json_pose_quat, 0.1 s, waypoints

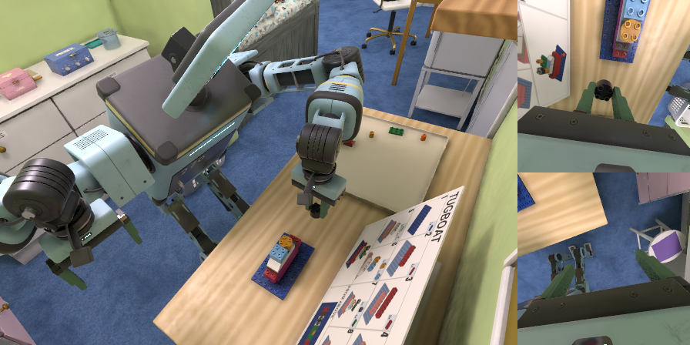R 301 -378 224, 0 0 -100, 0 -100 0, 110. L 515 19 133, 0 -1 -100, -100 -1 0, 30. Base. Camera 743 -357 718, -52 47 -71, 75 66 -11
{"right": {"position": [0.301, -0.378, 0.224], "rotation": [0.001, 1.000, 0.000, 0.000], "gripper": 0.110}, "left": {"position": [0.515, 0.019, 0.133], "rotation": [0.003, 0.712, -0.702, 0.001], "gripper": 0.030}, "base": [0.000, 0.000, 0.000]}

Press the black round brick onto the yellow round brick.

{"right": {"rotation": [0.000, 1.000, 0.000, 0.000]}, "left": {"position": [0.500, -0.052, 0.132], "rotation": [0.004, 0.748, -0.663, 0.004], "gripper": 0.000}, "base": [0.000, 0.001, 0.000]}
